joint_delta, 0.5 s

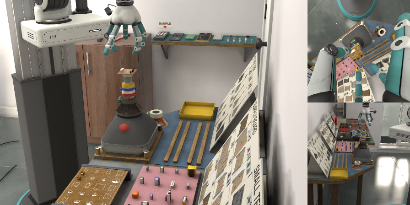R joints -11 12 120 0 49 -31, 493 87 362, 0 0 -100, 73 68 0, 70, tips 0 -43 147, 113 -37 129, 25 35 147, -25 35 147, -113 -37 129. Torso joints 809. Base. Camera 1701 -627 710, -77 52 -37, 57 82 -2

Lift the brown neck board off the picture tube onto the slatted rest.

R500498502500499500499t500500500i500500500m500500500r500500500l500500500 B526490500
